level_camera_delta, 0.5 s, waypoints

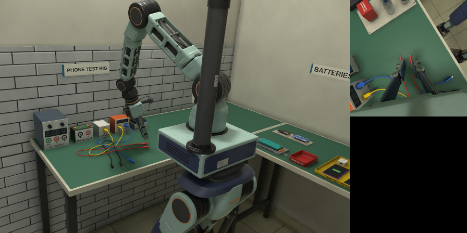R -104 581 1308, 32 94 15, 40 1 -92, 21. Base. Camera 657, 3 34 94, 100 -8 0

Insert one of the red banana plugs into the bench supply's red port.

R503555496499502501500 B500500500
